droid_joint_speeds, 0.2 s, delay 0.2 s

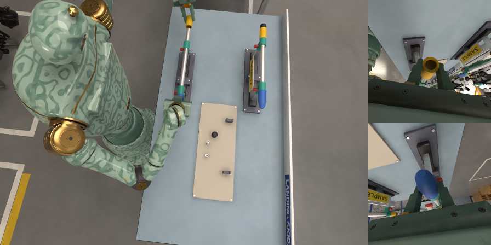R joints 50 22 -48 116 101 -102 14, 395 20 1031, 1 64 -77, -100 1 0, 35. L joints 96 96 -103 95 153 -73 -96, 396 463 1026, 33 -61 -73, 91 -1 41, 30. Torso joints 368. Base. Camera 452 -339 1933, -3 27 -96, 99 10 0

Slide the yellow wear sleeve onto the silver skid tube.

[0.00, 0.00, 0.00, 0.00, 0.00, 0.00, 0.00, 1.00, 0.00, 0.03, 0.05, 0.17, -0.17, 0.11, 0.17, 1.00, 0.000, 0.000, 0.000, 0.00]
